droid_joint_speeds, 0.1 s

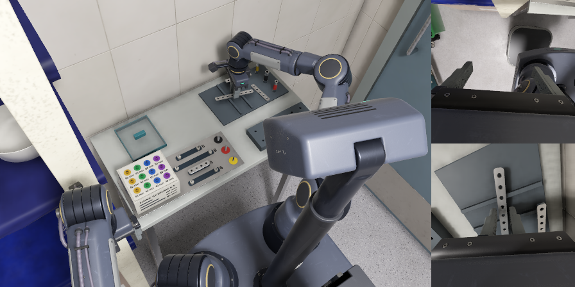R joints 30 57 47 69 -60 77 -55, 589 -285 898, 0 0 -100, 97 -23 0, 22. L joints -34 -36 -17 119 -29 101 16, 191 312 1124, 0 0 -100, 0 -100 0, 110. Torso joints 515. Base. Camera -126 276 1944, 45 -31 -84, -52 -85 4

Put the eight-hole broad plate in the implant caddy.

[0.00, 0.03, -0.02, 0.00, -0.01, -0.04, 0.01, 0.80, 0.00, 0.00, 0.00, 0.00, 0.00, 0.00, 0.00, 0.00, 0.000, 0.000, 0.000, 0.00]
